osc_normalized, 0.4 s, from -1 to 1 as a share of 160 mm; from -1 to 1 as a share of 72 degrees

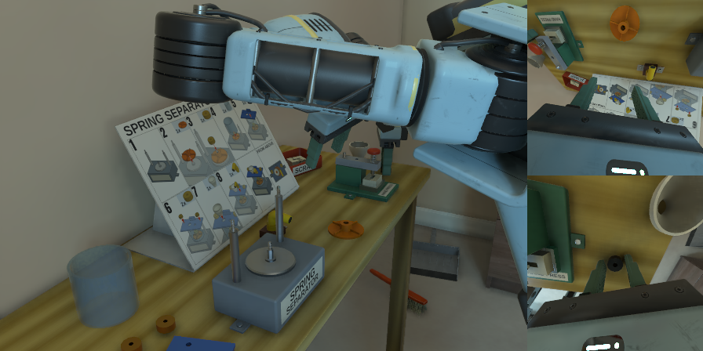R 479 -203 17, 1 0 -100, 62 -79 1, 34. L 404 126 166, 43 -17 -89, 4 98 -17, 62. Base. Camera -155 798 493, 68 -62 -39, -69 -72 -4

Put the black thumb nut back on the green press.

[0.000, 0.000, 0.022, 0.000, 0.000, 0.010, 0.61, 0.000, 0.000, 0.000, 0.000, 0.000, 0.000, -0.13, 0.000, 0.000, 0.000]
